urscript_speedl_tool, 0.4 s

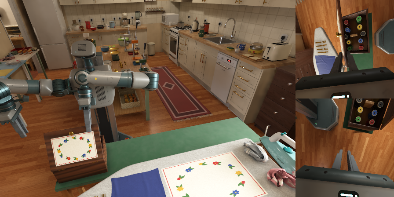R -675 597 621, 1 100 0, 29 0 -96, 20. L -315 558 606, 0 94 -34, -24 33 91, 20. Base. Camera 1633, -2 54 84, 100 3 0

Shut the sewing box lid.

speedl(in_tool([0.000, 0.000, 0.000, 0.00, 0.00, 0.00]), a=5) # right
rq_move(216) # right
speedl(in_tool([0.000, 0.010, 0.002, 0.03, 0.00, 0.00]), a=5) # left
rq_move(215) # left
set_base([0.000, 0.000, 0.000])
